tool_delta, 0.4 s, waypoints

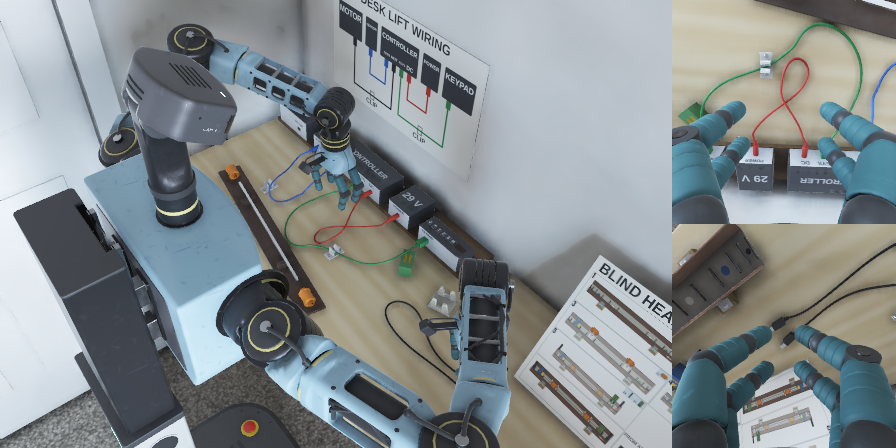R 229 984 613, 4 100 0, -7 0 100, 18, tips 19 -18 131, 19 17 131, -19 17 131, -19 -17 131. L -1 985 1047, 1 100 0, -63 1 78, 62, tips 19 38 131, 19 -40 131, -19 -40 131, -19 41 131. Base. Camera 1142, 0 72 69, 100 0 0

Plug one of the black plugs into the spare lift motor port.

R461509547505495570501t500500500i500501500m500501500r500499500 L557561471499501503469t500485500i500515500m500515500r500484500 B500500500
